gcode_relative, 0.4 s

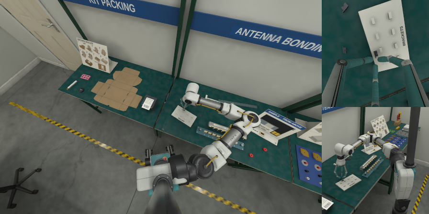R 505 -292 60, 0 0 -100, 1 100 0, 15, tips 0 -14 200, 12 7 200, -12 7 200. Base. Camera 131 -18 970, 41 -6 -91, -16 -99 0

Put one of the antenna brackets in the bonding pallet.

G91 G1 X-6.2 Y-2.8 Z-3.5 A0.0 B0.1 C-24.7 S14.7
